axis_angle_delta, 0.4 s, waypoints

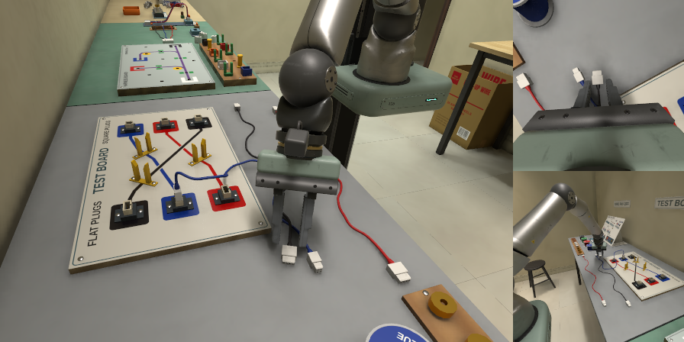R 528 -490 828, 38 -18 -91, -42 -91 0, 28. Camera 823 -648 1172, -78 27 -57, 30 95 4

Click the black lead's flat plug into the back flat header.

position: 0.6 -0.3 -1.5; rotation: -0.61 -0.80 0.02 0.5
